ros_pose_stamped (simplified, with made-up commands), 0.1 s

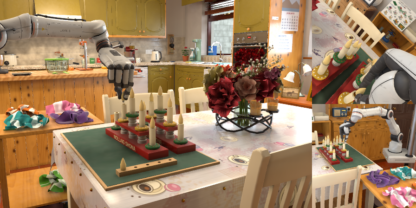R 664 309 965, 2 -2 -100, 62 -78 3, 2, tips 21 50 176, 22 83 178, 9 64 89, -14 60 80, -31 60 72. Camera 695 -863 1136, 8 98 -18, 100 -9 -1
pose: {position: {x: 0.6640, y: 0.3092, z: 0.9647}, orientation: {x: 0.944, y: 0.329, z: 0.004, w: 0.013}}
gripper: {position: 0.0021}
thumb: {thumb_x: 0.0214, thumb_y: 0.0499, thumb_z: 0.1761}
index: {index_x: 0.0224, index_y: 0.0826, index_z: 0.1781}
middle: {middle_x: 0.0093, middle_y: 0.0639, middle_z: 0.0889}
ring: {ring_x: -0.0142, ring_y: 0.0601, ring_z: 0.0796}
little: {little_x: -0.0314, little_y: 0.0597, little_z: 0.0723}

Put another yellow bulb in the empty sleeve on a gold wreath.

pose: {position: {x: 0.6651, y: 0.3087, z: 0.9605}, orientation: {x: 0.944, y: 0.329, z: 0.008, w: 0.017}}
gripper: {position: 0.0000}
thumb: {thumb_x: 0.0225, thumb_y: 0.0611, thumb_z: 0.1727}
index: {index_x: 0.0239, index_y: 0.0708, index_z: 0.1742}
middle: {middle_x: 0.0092, middle_y: 0.0638, middle_z: 0.0887}
ring: {ring_x: -0.0144, ring_y: 0.0604, ring_z: 0.0793}
little: {little_x: -0.0309, little_y: 0.0597, little_z: 0.0723}
